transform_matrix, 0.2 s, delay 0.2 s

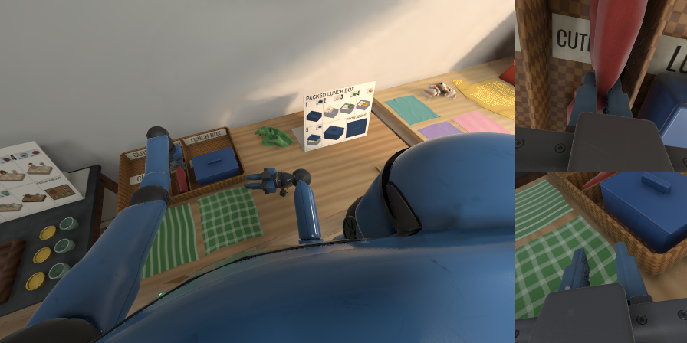R 434 -109 894, 44 81 -38, 88 -48 0, 31. L 686 183 814, 0 0 -100, -1 -100 0, 14. Base. Camera 94 -24 1551, 49 -18 -85, -35 -94 0
right matrix: 0.181 0.878 0.443 0.434 0.330 -0.479 0.814 -0.109 0.926 -0.001 -0.376 0.894; gripper: 0.031
left matrix: 1.000 -0.006 -0.003 0.686 -0.006 -1.000 0.003 0.183 -0.003 -0.003 -1.000 0.814; gripper: 0.014
base: 0.000 0.000 0.000

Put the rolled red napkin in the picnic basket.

right matrix: 0.181 0.878 0.443 0.434 0.330 -0.478 0.814 -0.109 0.926 -0.001 -0.376 0.894
left matrix: 1.000 -0.006 -0.002 0.686 -0.006 -1.000 0.003 0.185 -0.002 -0.003 -1.000 0.795; gripper: 0.013
